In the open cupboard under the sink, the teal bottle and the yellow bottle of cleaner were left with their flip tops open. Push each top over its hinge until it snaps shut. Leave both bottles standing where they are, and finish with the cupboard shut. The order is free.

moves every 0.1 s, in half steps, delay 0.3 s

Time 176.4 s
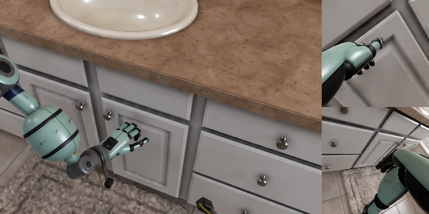C547 R555666305500600500592500538096t515488623i521606624m504606625r487607622e543616213 L483716401530585544452553430000t565405579i523420605m505415611r487422606e402633392

hold
hold
hold
hold
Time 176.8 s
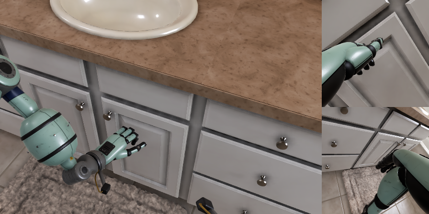C547 R555666305500600500592500538096t515488623i521606624m504606625r487607622e543616213 L482716399529585544452553430000t565405579i523420605m505416611r487422606e402633392

hold
hold
hold
hold
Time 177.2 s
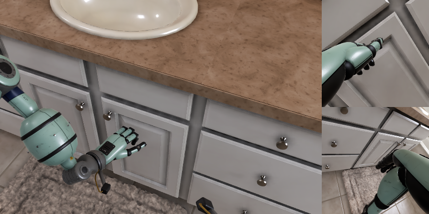C547 R555666305500600500592500538096t515488623i521606624m504606625r487607622e543616213 L482716399529585544452553430000t565405579i523420605m505416611r487422606e402633392

hold
hold
hold
hold
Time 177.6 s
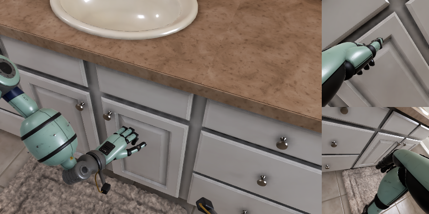C547 R555666305500600500592500538096t515488623i521606624m504606625r487607622e543616213 L482716399529585544452553430000t565405579i523420605m505416611r487422606e402633392

done
